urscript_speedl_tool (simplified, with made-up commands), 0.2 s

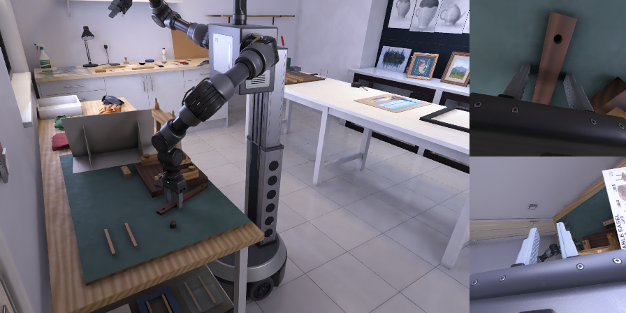R -553 21 1531, -27 51 -82, -26 78 57, 30. L -234 711 1043, 0 100 0, -79 0 61, 56. Base. Camera 736, 1 43 90, 100 -1 0

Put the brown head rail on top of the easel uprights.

right: speedl(in_tool([0.000, 0.000, 0.000, 0.00, 0.00, 0.00]), a=5)
right: rq_move(186)
left: speedl(in_tool([0.001, 0.000, -0.003, 0.00, 0.00, 0.00]), a=5)
left: rq_move(219)
set_base([0.000, 0.000, 0.00])
